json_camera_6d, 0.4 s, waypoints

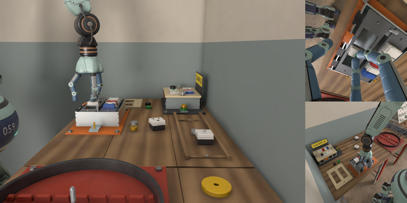R -220 -14 837, 0 97 25, 100 0 -1, 37, tips 0 -60 146, 9 4 144, -10 4 144. Base. Camera 271, 0 -97 -24
{"arm": {"position": [-0.220, -0.014, 0.837], "rotation": [0.008, -0.250, 0.968, 1.000, -0.001, -0.008], "gripper": 0.037, "thumb": [0.000, -0.060, 0.146], "index": [0.009, 0.004, 0.144], "middle": [-0.010, 0.004, 0.144]}, "base": [0.000, 0.000, 0.000]}

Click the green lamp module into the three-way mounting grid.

{"arm": {"position": [-0.222, 0.006, 0.842], "rotation": [0.009, -0.249, 0.968, 1.000, 0.009, -0.007], "gripper": 0.037, "thumb": [0.000, -0.060, 0.146], "index": [0.009, 0.005, 0.145], "middle": [-0.009, 0.003, 0.144]}, "base": [0.000, 0.000, 0.000]}
